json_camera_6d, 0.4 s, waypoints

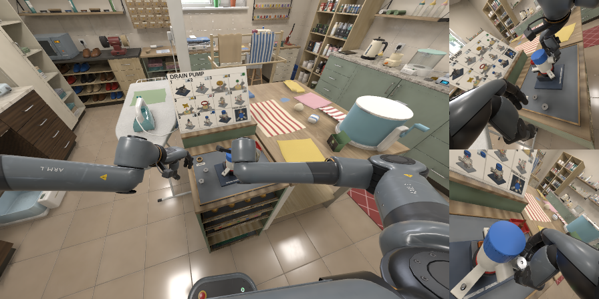R 94 68 657, -1 70 72, 51 -61 60, 30, tips 16 24 124, 26 70 125, 6 70 125, -13 41 64. L -158 80 564, 0 70 71, -45 64 -62, 42, tips 17 -17 123, 26 -76 124, 6 -76 124, -13 -40 67. Base. Head -6 46. Camera 620, 0 -70 -71
{"right": {"position": [0.094, 0.068, 0.657], "rotation": [-0.858, -0.372, 0.354, 0.514, -0.611, 0.603], "gripper": 0.030, "thumb": [0.016, 0.024, 0.124], "index": [0.026, 0.070, 0.125], "middle": [0.006, 0.070, 0.125], "ring": [-0.013, 0.041, 0.064]}, "left": {"position": [-0.158, 0.080, 0.564], "rotation": [0.891, 0.324, -0.319, -0.455, 0.635, -0.624], "gripper": 0.042, "thumb": [0.017, -0.017, 0.123], "index": [0.026, -0.076, 0.124], "middle": [0.006, -0.076, 0.124], "ring": [-0.013, -0.040, 0.067]}, "base": [0.000, 0.000, 0.000], "head": [-0.111, 0.794]}

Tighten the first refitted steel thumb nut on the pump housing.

{"right": {"position": [0.112, 0.059, 0.665], "rotation": [-0.957, -0.210, 0.198, 0.289, -0.682, 0.672], "gripper": 0.030, "thumb": [0.017, 0.024, 0.123], "index": [0.026, 0.070, 0.125], "middle": [0.006, 0.070, 0.125], "ring": [-0.013, 0.040, 0.067]}, "left": {"position": [-0.157, 0.080, 0.564], "rotation": [0.891, 0.324, -0.319, -0.455, 0.635, -0.624], "gripper": 0.042, "thumb": [0.016, -0.017, 0.123], "index": [0.026, -0.076, 0.124], "middle": [0.006, -0.076, 0.125], "ring": [-0.013, -0.040, 0.066]}, "base": [0.000, 0.000, 0.001], "head": [-0.113, 0.794]}
